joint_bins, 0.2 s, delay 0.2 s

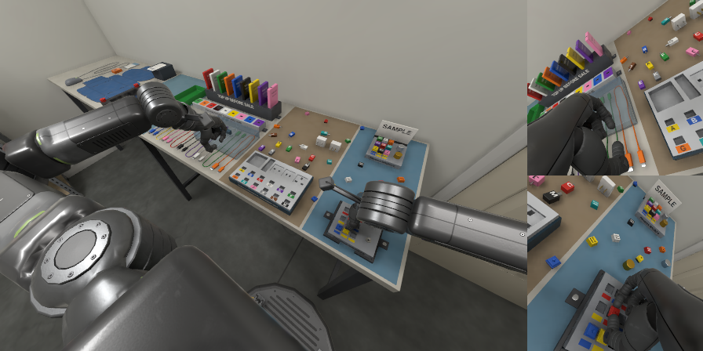R joints 91 19 -97 116 54 -89 100, 406 8 22, -16 0 -99, 99 0 -16, 3, tips 18 33 107, 19 59 108, 7 43 67, -10 41 59, -21 40 54. L joints 99 107 -87 129 71 -64 37, 357 459 122, 0 0 -100, -98 -20 0, 10, tips 18 -29 106, 18 -65 108, 6 -43 74, -10 -40 66, -21 -39 59. Torso joints 220. Base. Head 37 46. Camera 111 51 501, 47 42 -78, 60 -80 -7

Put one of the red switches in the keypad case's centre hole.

128 128 128 128 128 128 128 0 128 128 128 128 128 128 128 128 128 128 128 128 128 128 128 128 128 128 128 128 128 128 27 128 128 128 128 128 128 128 128 128 128 128 128 128 128 128 128 128 128 128 128 128
